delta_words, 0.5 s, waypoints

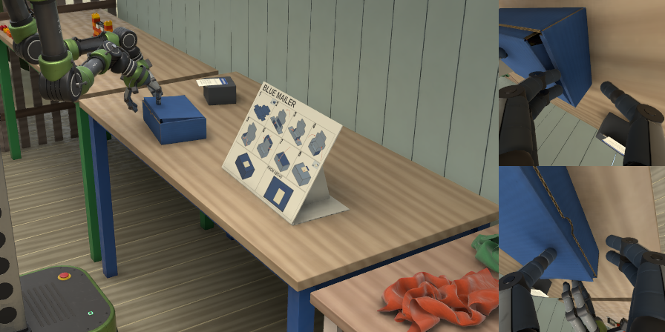R -359 899 2472, 19 94 29, -98 21 -6, 66, tips 0 -43 146, 12 39 147, -12 40 147. L -337 916 2617, 53 76 -38, -10 50 86, 51, tips 0 34 145, 12 -36 147, -12 -33 147. Base. Camera 995, 0 42 91, 100 0 0

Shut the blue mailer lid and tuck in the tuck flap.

R left 2 down 18 near 2 tipnear 1 tipleft 2 close 1t500502499i500501500m500501500 L down 9 near 2 tipaway 2 close 15t500500500i500517498m500500500 B500500500
